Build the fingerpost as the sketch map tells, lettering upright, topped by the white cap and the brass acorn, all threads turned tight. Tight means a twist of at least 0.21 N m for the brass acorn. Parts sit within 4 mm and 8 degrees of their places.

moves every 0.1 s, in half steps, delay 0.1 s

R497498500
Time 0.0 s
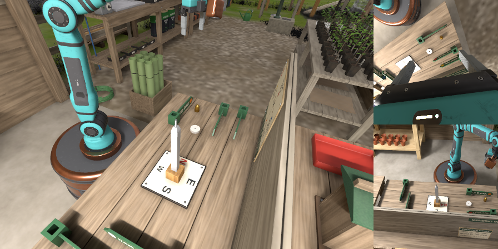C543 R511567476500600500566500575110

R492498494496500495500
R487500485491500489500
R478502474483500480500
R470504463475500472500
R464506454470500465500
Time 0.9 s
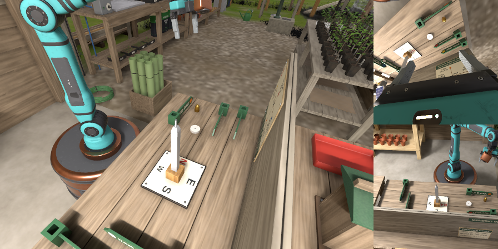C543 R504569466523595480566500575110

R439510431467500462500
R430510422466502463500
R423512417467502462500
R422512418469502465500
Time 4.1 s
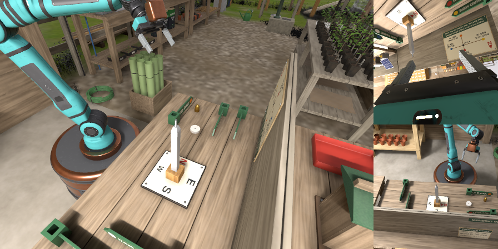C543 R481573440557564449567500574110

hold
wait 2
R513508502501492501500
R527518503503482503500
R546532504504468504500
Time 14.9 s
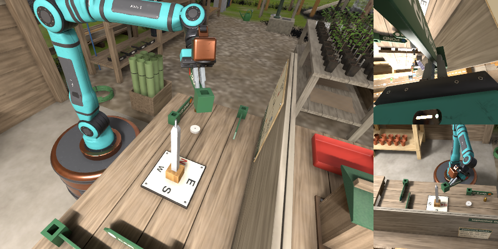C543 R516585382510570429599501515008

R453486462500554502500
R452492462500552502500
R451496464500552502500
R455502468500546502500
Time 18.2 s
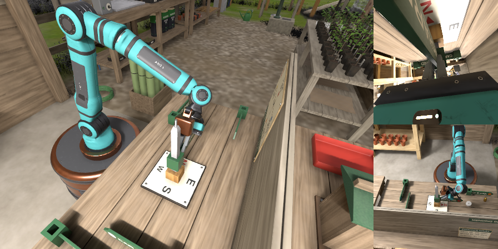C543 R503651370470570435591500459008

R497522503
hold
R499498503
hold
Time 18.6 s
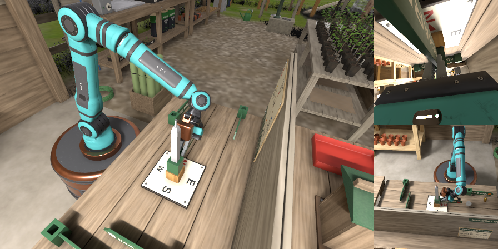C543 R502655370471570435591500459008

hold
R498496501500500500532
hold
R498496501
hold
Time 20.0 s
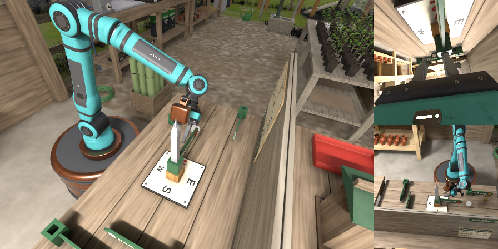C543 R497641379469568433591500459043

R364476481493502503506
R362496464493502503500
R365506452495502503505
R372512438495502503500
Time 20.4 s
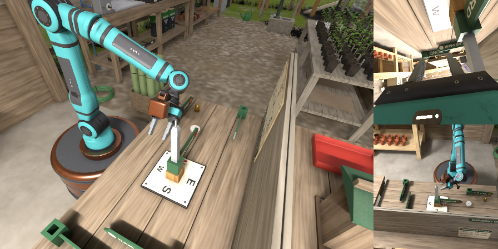C543 R476637376468565431591500458058

R379514426496502502506
R388514411495502503500
R395512404496502502505
R402512396495502503500
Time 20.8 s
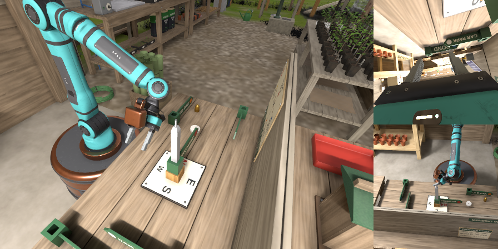C543 R457639364466563430590500457069

R404510393496502502506
R408512391496502502500
R407512392496500502500
R405514393495500503500
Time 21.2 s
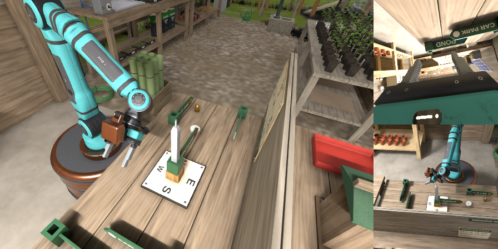C543 R442642347465562430590500456075

R403516394495500503500
R403518394495502503500
R404520396495502503500
R406526395
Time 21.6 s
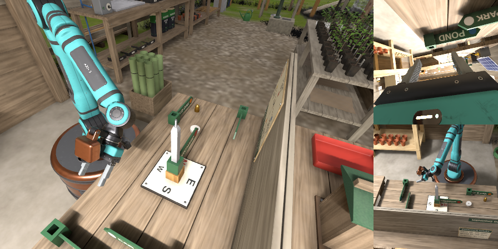C543 R427645330464560428590500456075

R412532399495502503500
R425542412
R443548432
R464546455
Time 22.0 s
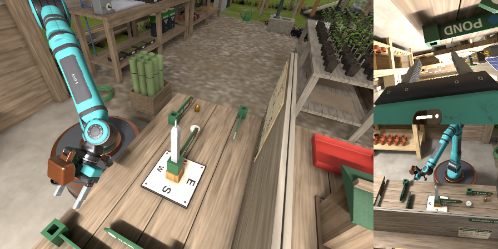C543 R414650315463558428589501455075

R479538472
R491524487
hold
hold
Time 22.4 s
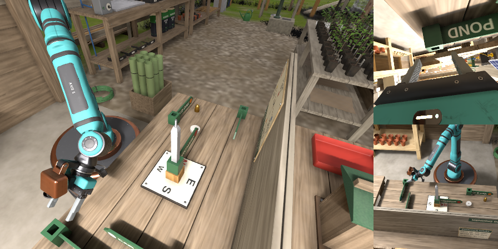C543 R410656310463558427589501455075

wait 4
R502498504
hold
hold
hold
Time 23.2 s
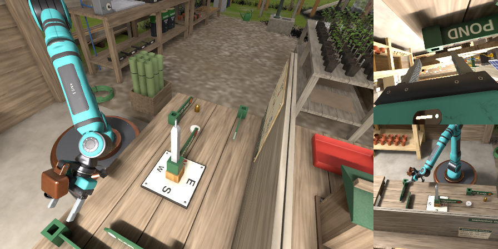C543 R410657310463558427589501455075

hold
R494510492
R488524481497500499500
R484546472
R483558471
R486558478
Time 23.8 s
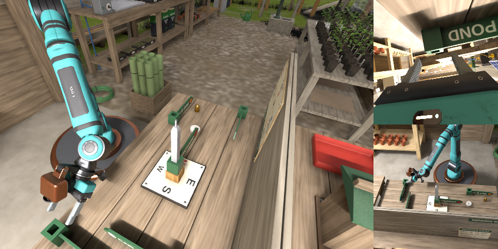C543 R409660307463557427589500455075

R491550487
R495534496
R497520499
R498508501
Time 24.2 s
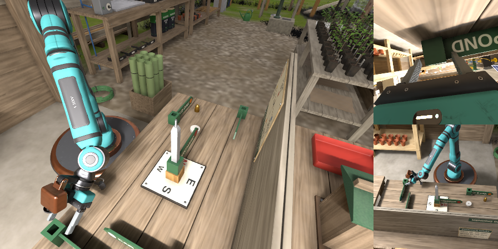C543 R408669304463557427589500455075

hold
hold
R499498503500500500460
R499498503500500500460
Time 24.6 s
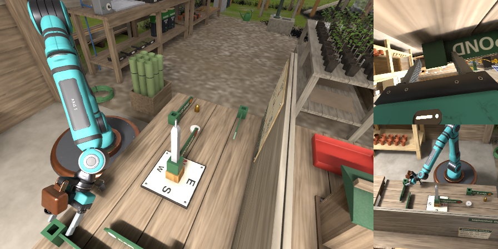C543 R407670304463557427589500455075

R499498503500500500460
R501498502500500500490
R501498502500500500490
R501498502500500500490
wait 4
R502470504
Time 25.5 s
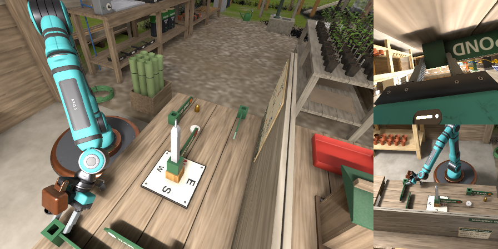C543 R407670304463557427589500454050

R505442506
R518402513
R535378525
R555368537
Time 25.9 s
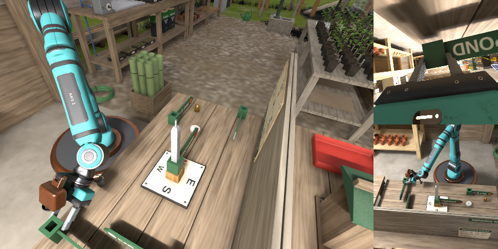C543 R409662305462558428589501454050

R572374549
R583384557
R591392559496498497500
R594398562
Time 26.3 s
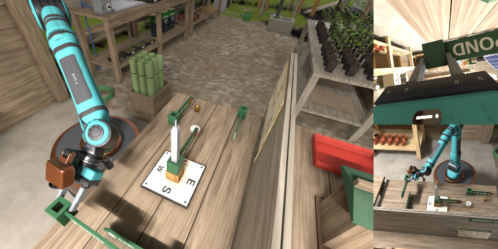C543 R420643312462558428589501454050

R594400562
R597400563497498499500
R597402563
R599402564497498499500
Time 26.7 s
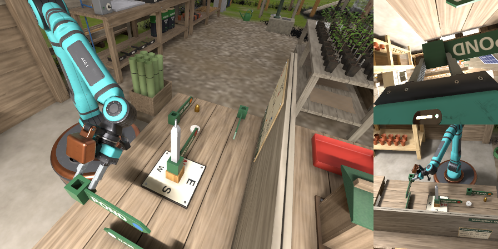C543 R435628322463558427590501455050

R599406565
R601408564496498497500
R601410564
R601410566
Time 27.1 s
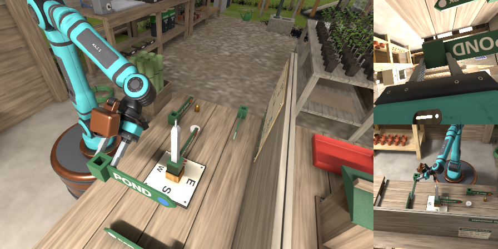C543 R450614332464558427590501456050

R603410566497498499500
R606414567
R606416564
R609420566
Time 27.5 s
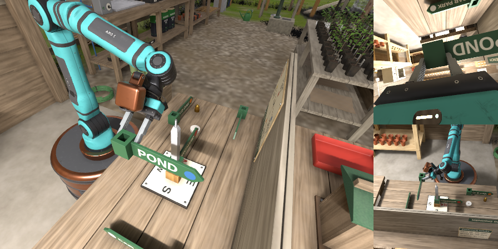C543 R467601342464557426590501457050

R609422568496498497500
R612428569
R611436572
R601450566
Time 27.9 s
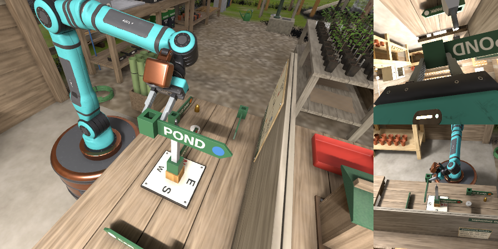C543 R484589353465557426591501458050

R586466557
R563484541
R541498527
R522504514
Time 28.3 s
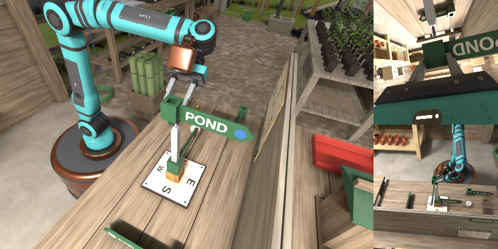C543 R497584362465557426591500458050

hold
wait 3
R497494499497500497500
R497496499
R497510499497498497500
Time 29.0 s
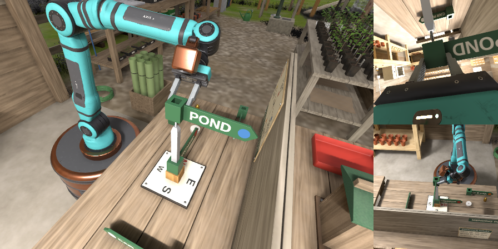C543 R500585363465557426591500458050

R495526498
R495542498498498496500
R495550498
R497552499
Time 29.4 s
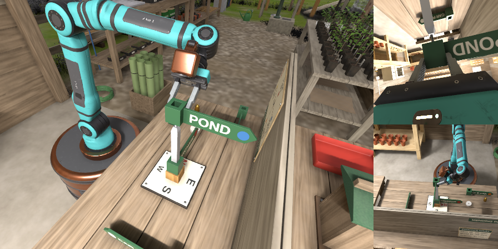C543 R499589363466557425591499459050

R498548501
R498548501
R498550501
R496562502
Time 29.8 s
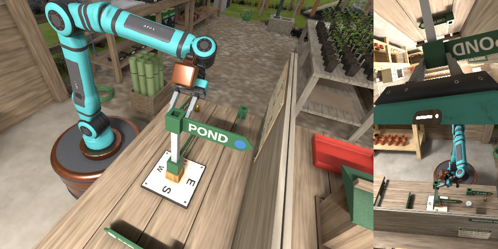C543 R499598363467557425591499459050

R498576501
R498596501
R498612501
R498624501
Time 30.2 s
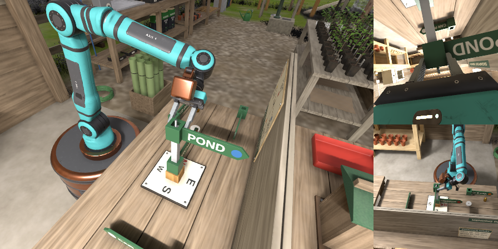C543 R499610363467557425591499459050

R498628501
R498614501
R498594501
R498566501
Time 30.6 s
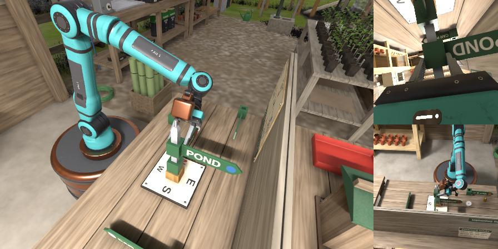C543 R499630363467557425591499459050

R498542501
R498522501
hold
hold
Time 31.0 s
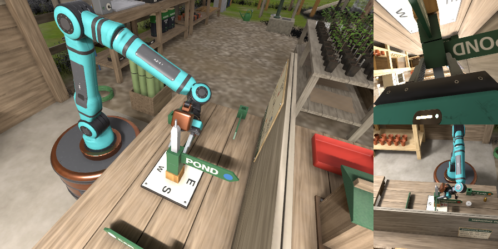C543 R499639363467557425591499459050

hold
R498498501501500497526
hold
hold
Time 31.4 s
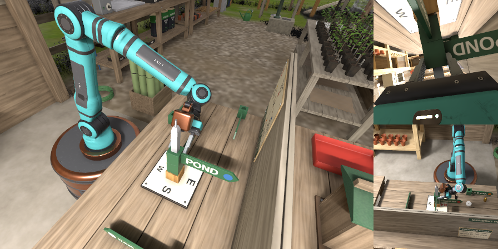C543 R499640363467556425591499459051

R497498499
R497498499500500500500
hold
hold
hold
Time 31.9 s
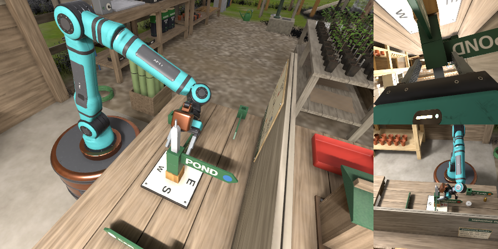C543 R499640363467557425591499459076

hold
R496498500
hold
R495498498
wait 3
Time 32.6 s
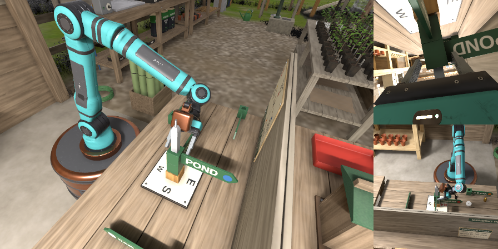C543 R499640362467557425591499459076

hold
R505482522
R513466544502500499500
R520454583504500498500
R519456612505500498497
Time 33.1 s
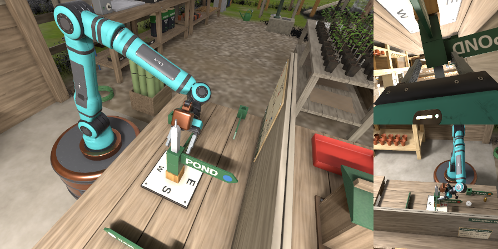C543 R500638365467557425591499459076

R514474634509502496500
R507492644511502495490
R501506649513502494500
R498512650513502494493
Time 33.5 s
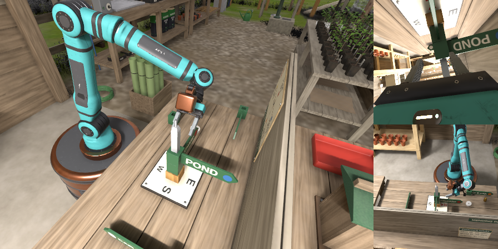C543 R503633384468560427591499459065

R496518651515502493500
R496520651515502493492
R496522649515502495500
R494524650515504495492
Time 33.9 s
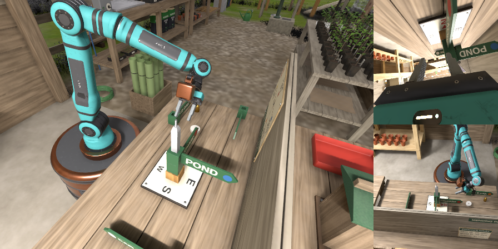C543 R503636407470566431591498458050

R494528648515504495500
R492532649516504492500
R491534650516502492500
R492536650518502491500
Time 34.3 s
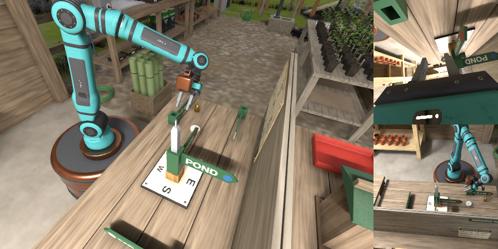C543 R502640431471572437590499457042

R493542647519502493500
R492548639519502493500
R491560611517502494500
R488566577513502496500
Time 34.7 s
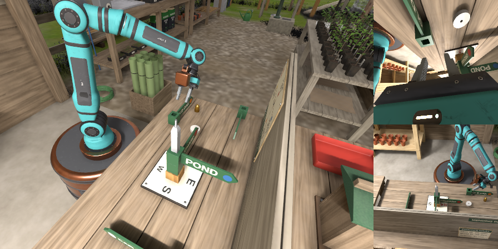C543 R502646454473578444590499456042

R490562538
R492550515
R495530503
hold
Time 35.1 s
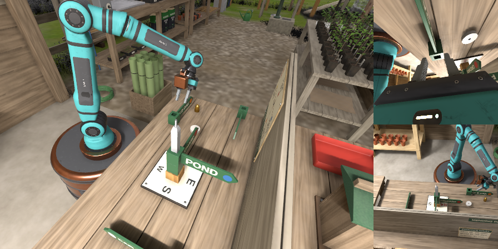C543 R500656463474581448590500456042

hold
hold
hold
R494512492
R490528485
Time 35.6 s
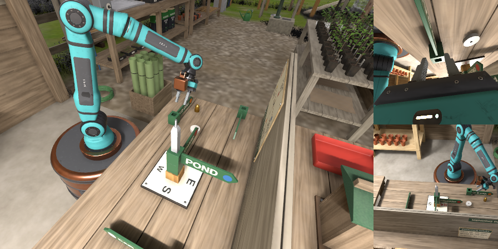C543 R500658463474582448590500455042

R487550478
R487560478
R487560484
R493550490501502497500
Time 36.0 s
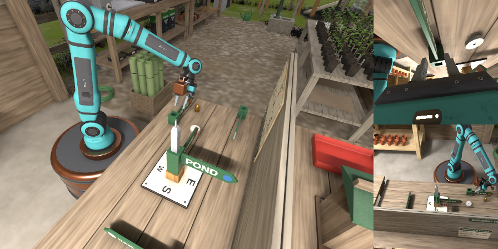C543 R499665461474582449589500455042

R496534496
R496520497
hold
hold
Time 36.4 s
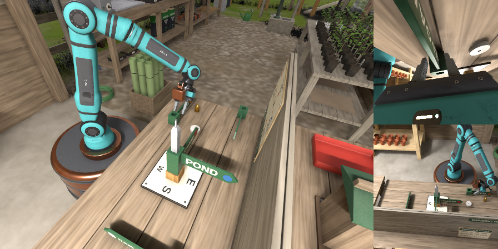C543 R498672459474582449589500455042

hold
R497498499500500500460
R498498501500500500460
R498498501500500500464
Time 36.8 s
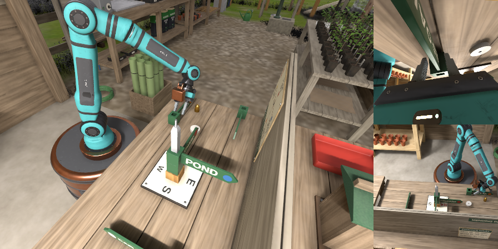C543 R498672459475582449589499455036

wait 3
R497498499500500500500
hold
hold
R498472496500498500500
R497442490500494500500
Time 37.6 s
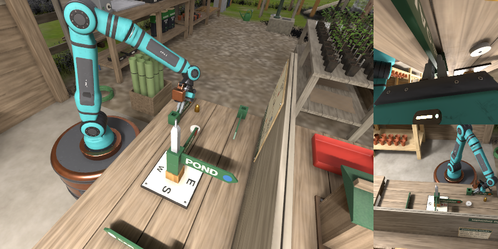C543 R498672459474582449589500455008

R498404474500484500500
R499376458499474498500
R501372437499464498500
R503380425499456498500
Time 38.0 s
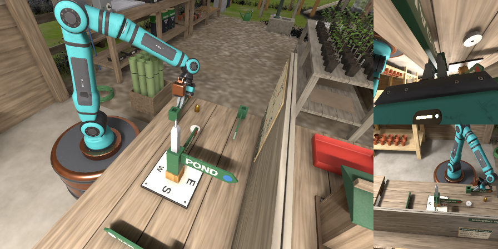C543 R498659455479582447593500463008

R502396418498452501500
R502406416498450501500
R502412418498450500500
R501416417498450498500
